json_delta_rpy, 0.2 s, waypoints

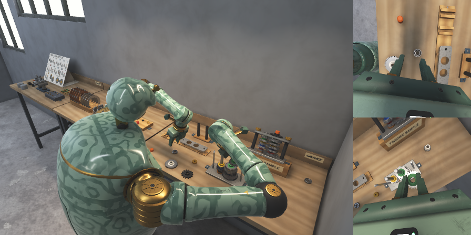R 518 -100 1026, 50 2 -86, 5 -100 0, 22. L 396 236 950, -8 34 -94, 98 21 -1, 41. Base. Camera -52 -618 1648, 42 76 -49, 87 -49 -2

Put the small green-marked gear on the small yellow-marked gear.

{"right": {"position": {"x": 5.9, "y": 45.2, "z": 22.4}, "rotation": {"roll": 0.1, "pitch": -0.4, "yaw": 9.5}, "grip": 0.01}, "left": {"position": {"x": -0.1, "y": 0.0, "z": 0.0}}, "base": {"forward": -0.1, "left": -0.1, "turn_left": 0.0}}
